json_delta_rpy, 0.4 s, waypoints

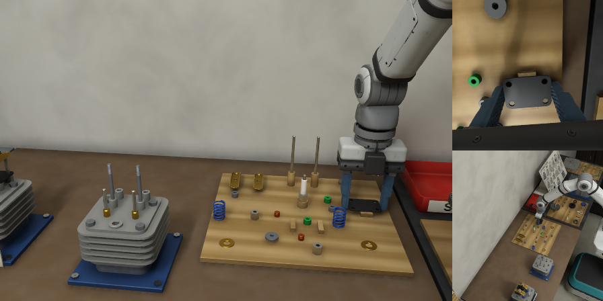R 629 122 26, 0 0 -100, 2 -100 0, 59. Base. Camera -137 285 450, 91 12 -40, 13 -99 0

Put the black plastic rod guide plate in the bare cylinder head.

{"arm": {"position": {"x": -2.1, "y": 5.6, "z": 17.8}, "grip": 0.43}, "base": {"forward": -0.2, "left": 0.0, "turn_left": 0.0}}
